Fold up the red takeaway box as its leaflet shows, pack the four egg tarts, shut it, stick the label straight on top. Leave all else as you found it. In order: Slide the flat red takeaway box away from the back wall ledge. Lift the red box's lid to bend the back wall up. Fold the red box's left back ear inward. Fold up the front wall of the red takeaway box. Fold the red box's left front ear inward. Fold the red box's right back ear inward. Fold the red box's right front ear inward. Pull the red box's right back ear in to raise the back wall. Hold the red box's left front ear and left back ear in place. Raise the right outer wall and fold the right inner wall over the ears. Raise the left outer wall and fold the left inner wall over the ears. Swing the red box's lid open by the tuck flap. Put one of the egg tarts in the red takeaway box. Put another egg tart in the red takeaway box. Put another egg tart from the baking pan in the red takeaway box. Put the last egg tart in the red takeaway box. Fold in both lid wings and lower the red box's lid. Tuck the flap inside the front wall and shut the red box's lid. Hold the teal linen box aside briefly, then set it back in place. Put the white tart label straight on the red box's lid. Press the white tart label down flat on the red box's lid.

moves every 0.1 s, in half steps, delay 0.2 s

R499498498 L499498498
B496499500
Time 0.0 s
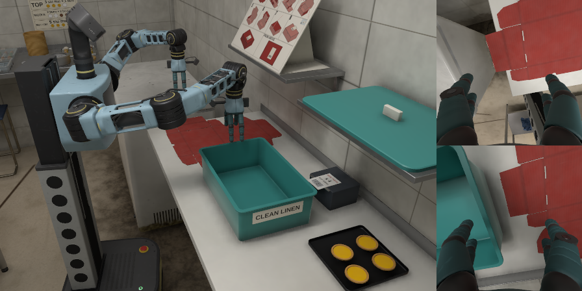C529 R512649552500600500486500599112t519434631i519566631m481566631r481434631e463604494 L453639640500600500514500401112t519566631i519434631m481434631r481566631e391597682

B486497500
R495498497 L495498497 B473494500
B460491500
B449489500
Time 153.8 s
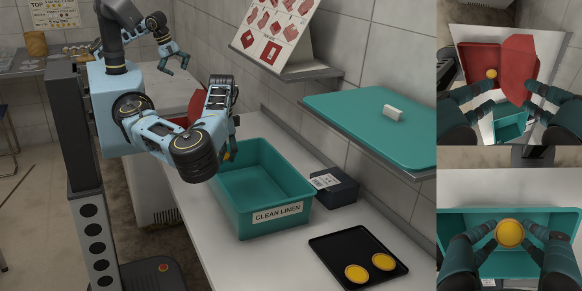C529 R497640496500600500465500594039t519473631i519528631m481528631r481473631e482597422 L450616624534594498588469537041t519528613i519471613m481471613r481528613e366598647

B464560499
B464560499
B465559499
B467556499
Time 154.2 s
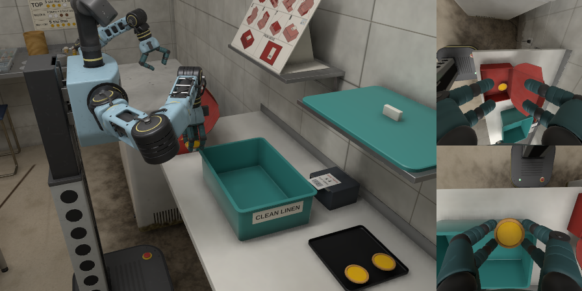C529 R473640515500600500465500594039t519473631i519528631m481528631r481473631e458597441 L427616643534594498588469537041t519528613i519471613m481471613r481528613e343598666

Rt500502500 B469552500
B471548500
B475543499
B479537499
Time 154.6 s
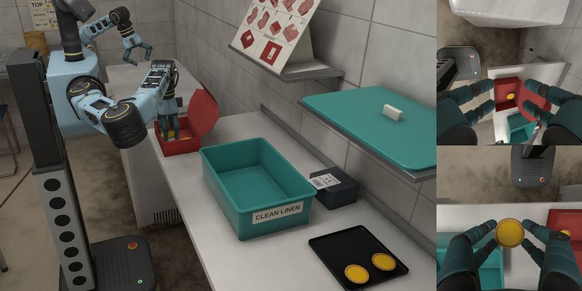C529 R452640532500600500465500594039t519473631i519528631m481528631r481473631e438597457 L406616660534594498588469537041t519528613i519471613m481471613r481528613e323598683

B482530500
B486523500
B491515500
hold
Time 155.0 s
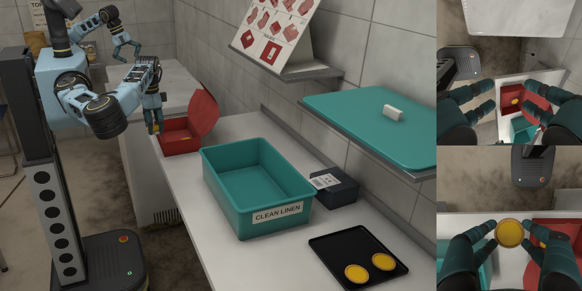C529 R440640542500600500465500594039t518473631i519528631m481528631r481473631e425597467 L394616670534594498588469537041t519528613i519471613m481471613r481528613e311598693

hold
hold
hold
hold
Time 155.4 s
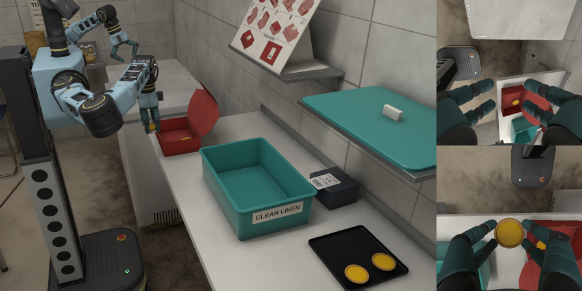C529 R439640542500600500465500594039t519473631i519528631m481528631r481473631e424597468 L393616670534594498588469536041t519528613i519471613m481471613r481528613e310598694

hold
R502506523
R513514547m499496499
R522526578
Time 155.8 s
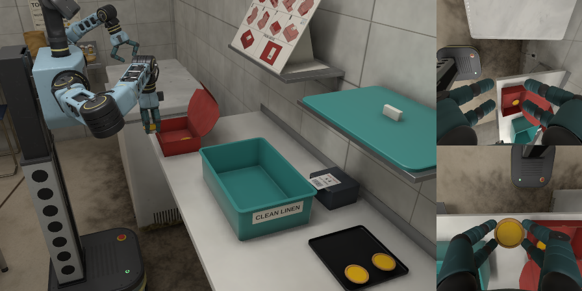C529 R439640543500600500465500594039t519473631i519528631m481528631r481473631e424597469 L392616670534594498588469537041t519528613i519471613m481471613r481528613e309598694

R528532602
R529536616
R531538623
R531538625500502498500t500503499e569498620
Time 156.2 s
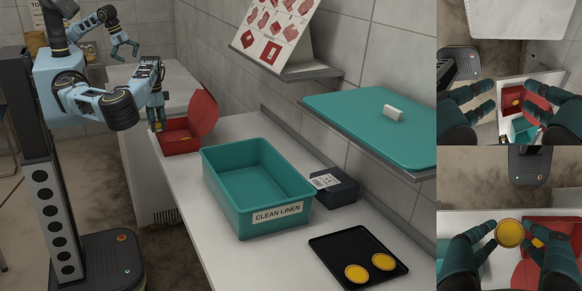C529 R443644557499600499465500594039t519473631i519528631m481528631r481473631e436595481 L393616670534594498588469537041t519528613i519471613m481471613r481528613e310598694

R531538625m499497500e558500622
R531538625e548504623
R531540625r499505499e537506625
R533540626m499496499
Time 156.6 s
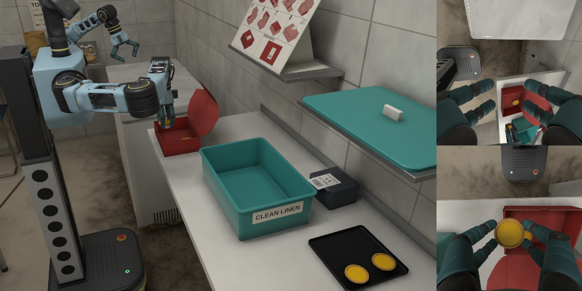C529 R448650576499600499466501594039t519473631i519528631m481528631r481473631e446595501 L393616671534594498588469537041t519528613i519471613m481471613r481528613e309598694

R533538624i499496499m499496499r499504499
R532536619
R528534610
R523528590
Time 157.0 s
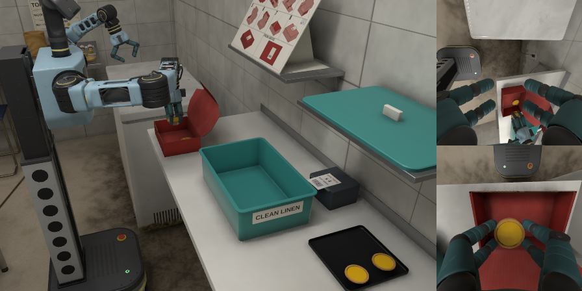C529 R453657596499600498466501594039t519473631i519528631m481528631r481473631e450597520 L393616671534594498588469537041t519528613i519471613m481471613r481528613e309598694

R518522568502502499500
R510512542
hold
hold
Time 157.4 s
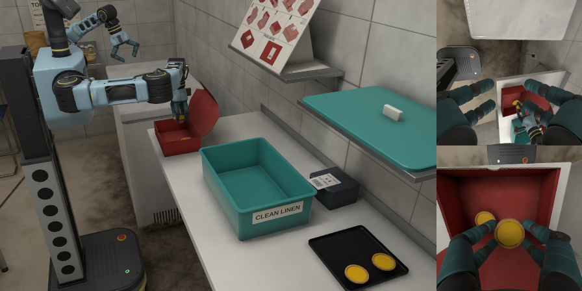C529 R456661609499600499467501594039t519473631i519528631m481528631r481473631e449600533 L393616671534594498588469537041t519528613i519471613m481471613r481528613e309598694

R500500500502500499500
hold
hold
R498512500
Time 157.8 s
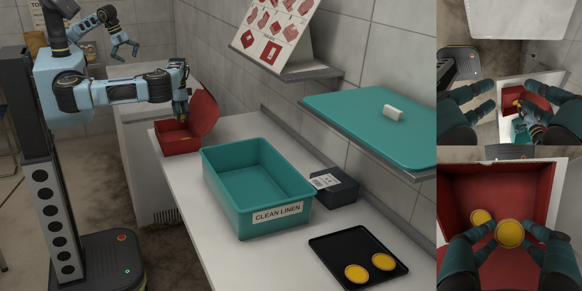C529 R457661610500600500467500594039t519473631i519528631m481528631r481473631e449600534 L393616671534594498588469537041t519528613i519471613m481471613r481528613e309598694

R495528503
R495552503
R498570501
R498578500e498530510
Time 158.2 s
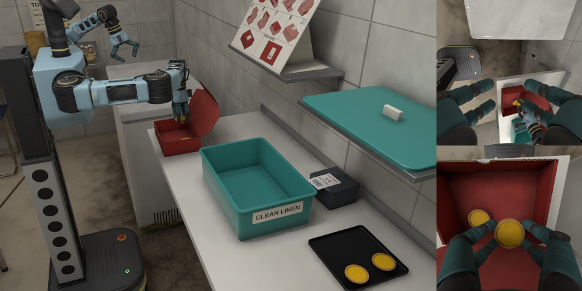C529 R456665610500600500467500594039t519473631i519528631m481528631r481473631e449602534 L393616671534594498588469537041t519528613i519471613m481471613r481528613e309598694

R499576498
R499562496
R499548496
R499532498
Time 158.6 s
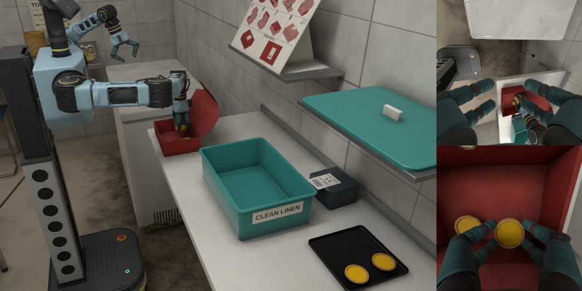C529 R456677611500600499467501594039t519473631i519528631m481528631r481473631e449607536 L393616671534594498588469537041t519528613i519471613m481471613r481528613e309598694

R499520498
R499510498
hold
hold
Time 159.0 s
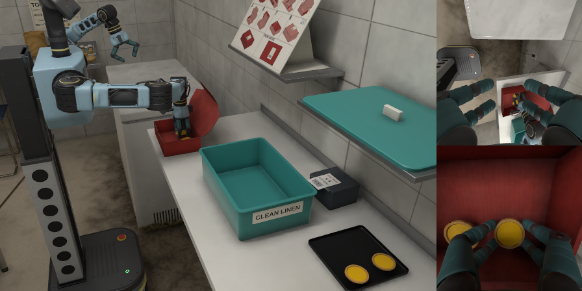C529 R456681611500600500467500594038t519473630i519528631m481528631r481473631e448609536 L393616671534594498588469537041t519528613i519471613m481471613r481528613e309598694

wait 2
R499502498
Rt500501500m499497500r499503500
Ri500499500m500499500r500501500
Rt500499500i500501500m500501500r500499500
Rt500497500i500504500m500504500r500497500
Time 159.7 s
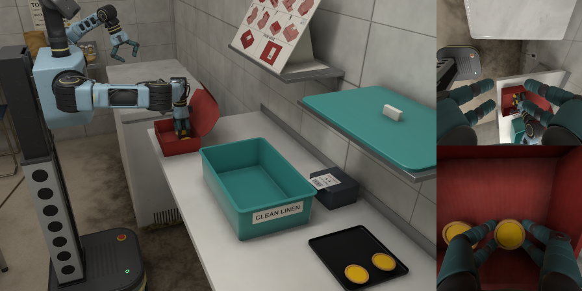C529 R456681610500600500467500594038t519473630i519528631m481528631r481473631e448609536 L393616671534594498588469537041t519528613i519471613m481471613r481528613e309598694

Rt500494500i500506500m500506500r500494500
Rt500486500i500514500m500513500r500486500
Ri500511500
hold
Rt500497500r500496500
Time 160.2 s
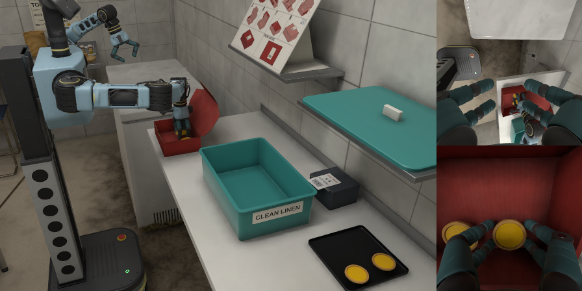C529 R456681610500600500467500594057t519463631i519537631m481536631r481464631e448609536 L393616671534594498588469537041t519528613i519471613m481471613r481528613e309598694

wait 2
R499498498
R499496498
R499492498
R499486498
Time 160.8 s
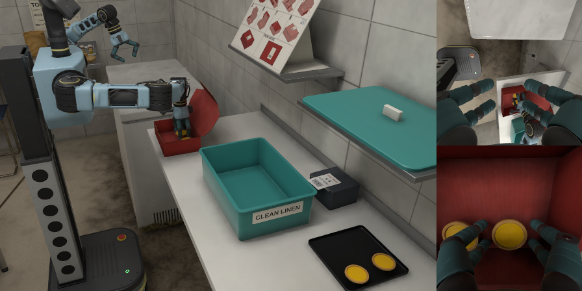C529 R456681610500600500467500594067t519458631i519541631m481541631r481459631e448609536 L393616671534594498588469537041t519528613i519471613m481471613r481528613e309598694

R499468498
R499444498
R499412498
R498392491
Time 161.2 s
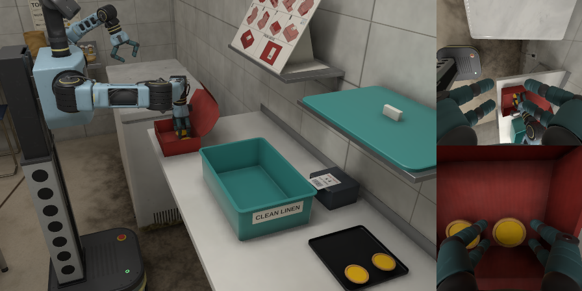C529 R456677611500600500467500594067t519458631i519541631m481541631r481459631e449608536 L393616671534594498588469537041t519528613i519471613m481471613r481528613e309598694

R489396462e506448458
R479414429
R468434395
R462448377
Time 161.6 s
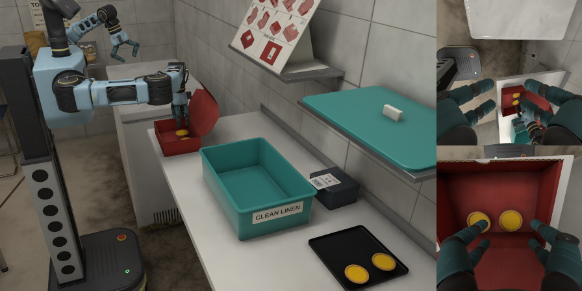C529 R455662607501600500467500594067t519458631i519541631m481541631r481459631e450600530 L393616671534594498588469537041t519528613i519471613m481471613r481528613e309598694

R459454366
R458456364498498501500
R458458364e470482373
R458458364498498501500e458484370
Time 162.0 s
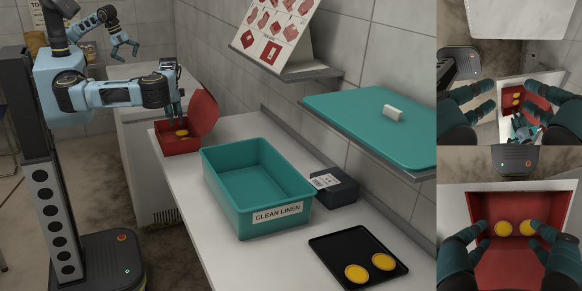C529 R450654587501600501467500594067t519458631i519541631m481541631r481459631e449597510 L393616670534594498588469537041t519528613i519471613m481471613r481528613e309598694

R458458364e446490367
R456458361498498501500e434496368
R458458362e422502373
R457460366e411502379
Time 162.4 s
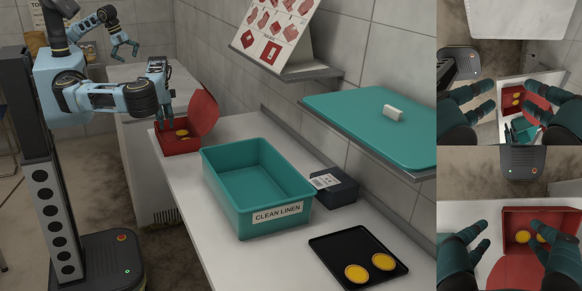C529 R444647566501600501466500594067t519458631i519541631m481541631r481459631e441595489 L393616671534594498588469537041t519528613i519471613m481471613r481528613e309598694

R462464381e412508398
R468470404
R479482437
hold
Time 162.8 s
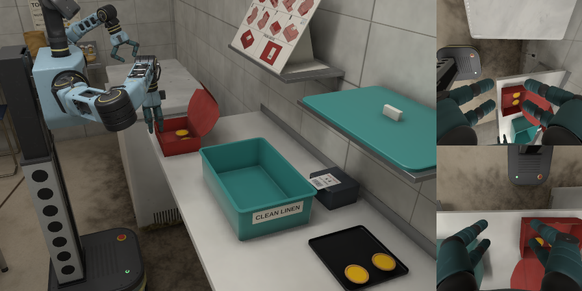C529 R438641547501600501465500594067t519458631i519541631m481541631r481459631e428596472 L393616670534594498588469537041t519528613i519471613m481471613r481528613e309598694

hold
hold
hold
hold
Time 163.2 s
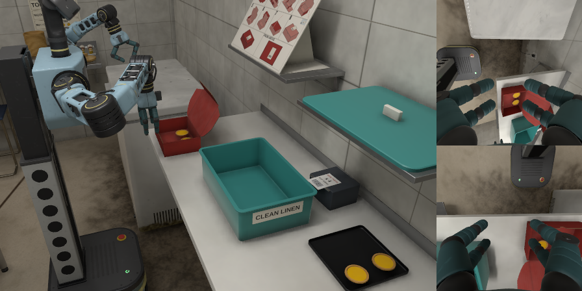C529 R437640543501600500465500594067t519458631i519541631m481541631r481459631e425596469 L393616671534594498588469537041t519528613i519471613m481471613r481528613e310598694

hold
hold
R500498498
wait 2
R499500498
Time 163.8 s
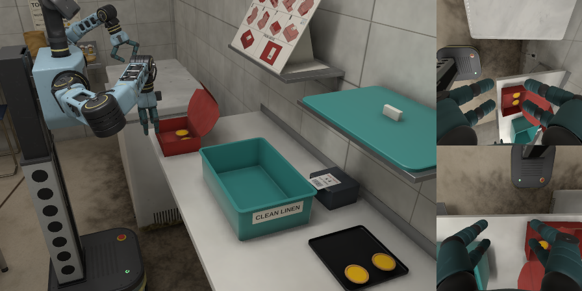C529 R437640543500600499465501594067t519458631i519541631m481541631r481459631e425596469 L393616670534594498588469537041t519528613i519471613m481471613r481528613e310598694

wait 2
B501498500
B505493500
B510485500
B516476500
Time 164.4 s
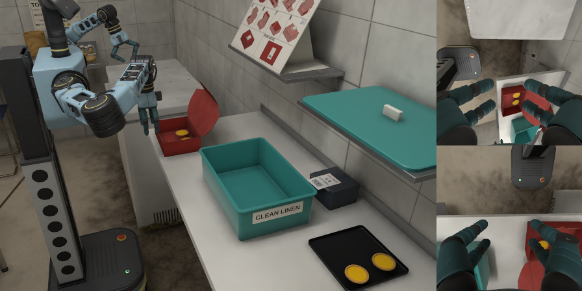C529 R437640543501600499465501594067t519458631i519541631m481541631r481459631e426596468 L393616670534594498588469537041t519528613i519471613m481471613r481528613e311598693

B521469500
B526462500
B530456500
B533451500
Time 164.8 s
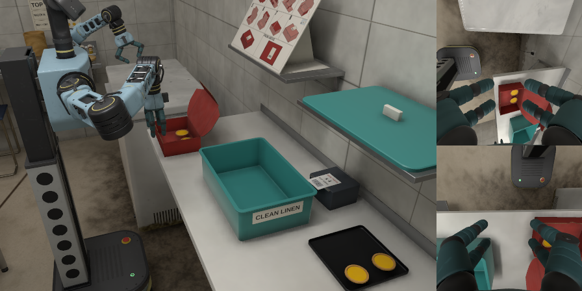C529 R448640535501600499465501594067t519458631i519541631m481541631r481459631e438597459 L404616662534594498588469537041t519528613i519471613m481471613r481528613e323598685

B535448500
B537445500
B538443500
B539442500
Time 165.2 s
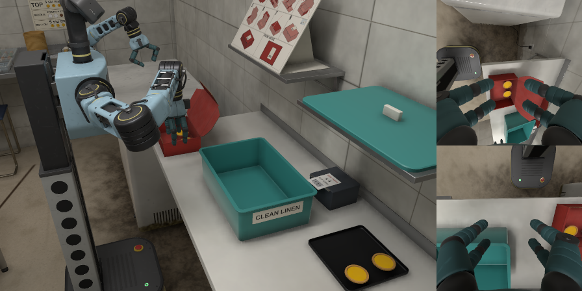C529 R469640520500600499465501594067t519458631i519541631m481541631r481459631e460596444 L425616648534594498588469537041t519528613i519471613m481471613r481528613e345598669

B539443500
B538445500
B535448500
R496498501500498500500 B532452500
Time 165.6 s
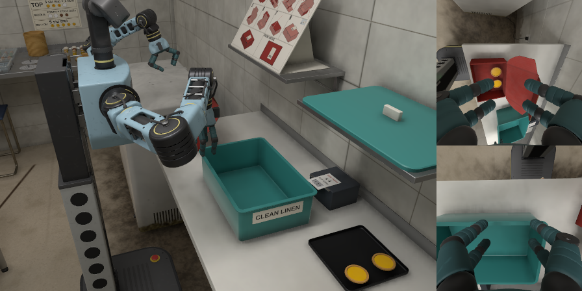C529 R494640502500600500465500594067t519458631i519541631m481541631r481459631e484596426 L449616630534594498588469537041t519528613i519471613m481471613r481528613e369598651

B529457500
B526462500
B521469500
B516477500
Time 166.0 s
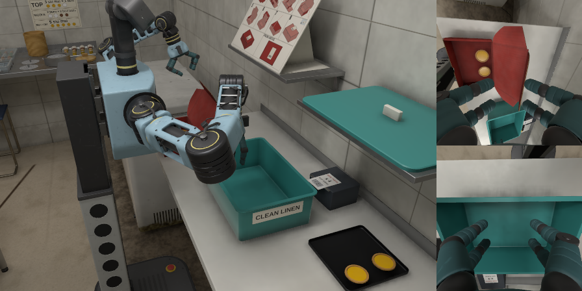C529 R513640488500600500465500594067t519458631i519541631m481541631r481459631e502596413 L469616615534594498588469537041t519528613i519471613m481471613r481528613e387598638

B510485500
B505492500
hold
hold
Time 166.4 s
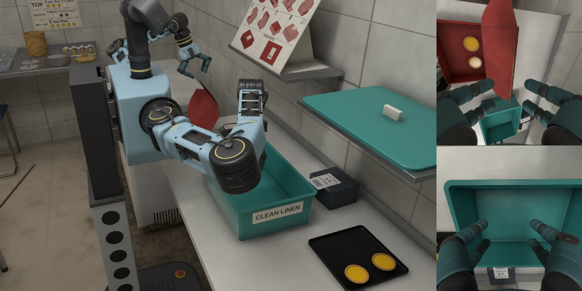C529 R523640482500600500465500593067t519458631i519541631m481541631r481459631e510596408 L478616609533594498588469537041t519528613i519471613m481471613r481528613e394598633

hold
hold
hold
hold
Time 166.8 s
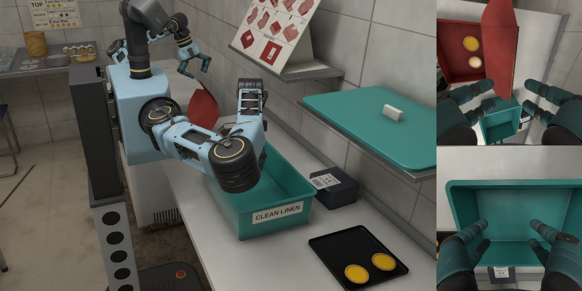C529 R522640482500600500465501594067t519458631i519541631m481541631r481459631e510596408 L478616610534594498588469537041t519528613i519471613m481471613r481528613e395598633

hold
hold
hold
hold
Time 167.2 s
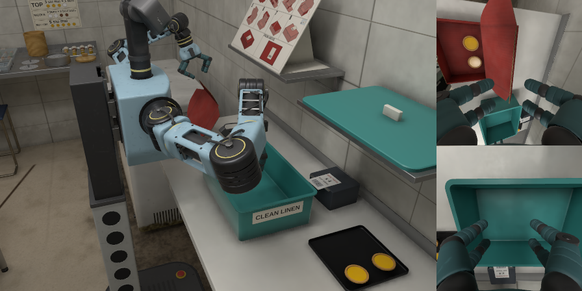C529 R522640482500600500465500593067t519458631i519541631m481541631r481459631e510596408 L478616609534594498588469537041t519528613i519471613m481471613r481528613e395598633

R512500476
R527500451
R543502420
R553502396
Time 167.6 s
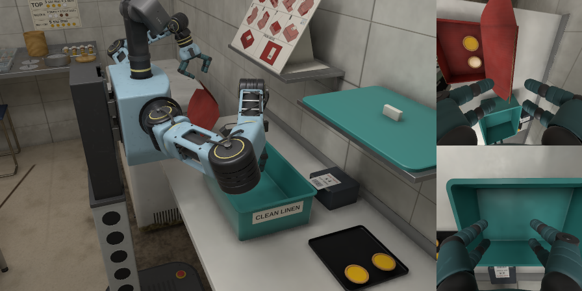C529 R524640480500600500464500593067t519458631i519541631m481541631r481459631e507597406 L478616609534594498588469537041t519528613i519471613m481471613r481528613e395598633

R555504380
R555508371
R550512366498502500500
R548516366
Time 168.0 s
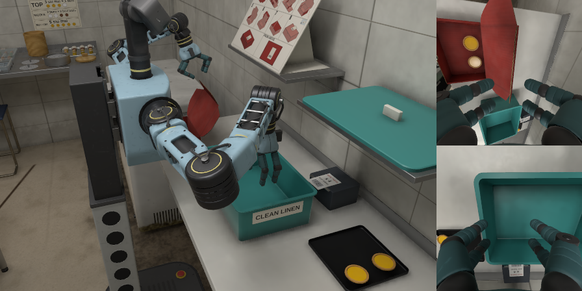C529 R533640463500600500464499593067t519458631i519541631m481541631r481459631e495601398 L478616609534594498588469537041t519528613i519471613m481471613r481528613e395598633

R547526368e429520480
R550540372
R554558384499502498500
R555574394
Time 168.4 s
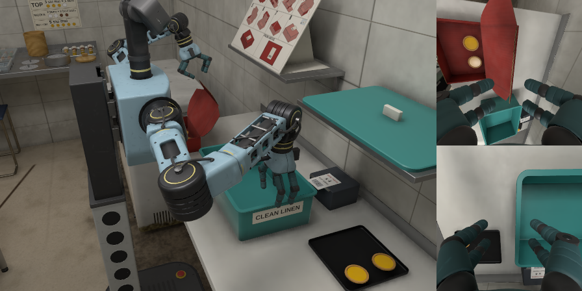C529 R541644442500600501465499594067t519458631i519541631m481541631r481459631e483604394 L478616609534594498588469537041t519528613i519471613m481471613r481528613e395598633

R558586407
R562596416
R574594428
R588586435498502500500
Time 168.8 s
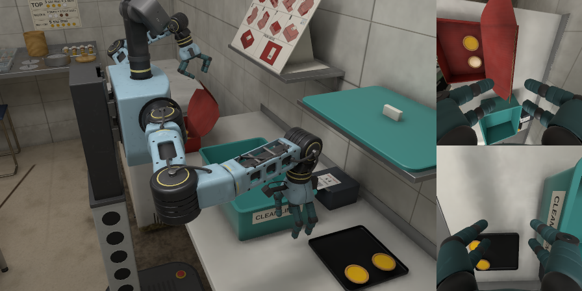C529 R550657427500600501466499594067t519458631i519541631m481541631r481459631e481604394 L478616609534594498588469537041t519528613i519471613m481471613r481528613e395598633

R604566446
R617548453
R625526463
R622508473
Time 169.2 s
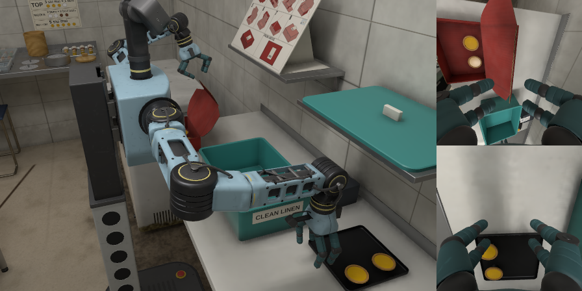C529 R565668418498600501467499594067t519458631i519541631m481541631r481459631e493604397 L478616609534594498588469537041t519528613i519471613m481471613r481528613e395598633

R605496483e590494553
R581492491e571494546
R552492497e545494534
R529494499e528498521
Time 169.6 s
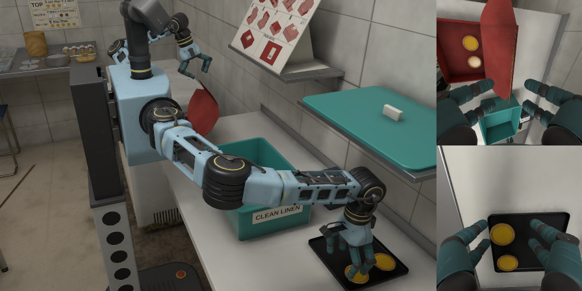C529 R582669414499600501467499594067t519458631i519541631m481541631r481459631e507603406 L478616609534594498588469537041t519528613i519471613m481471613r481528613e395598633

R515494499e514498510
Re505498505
hold
hold
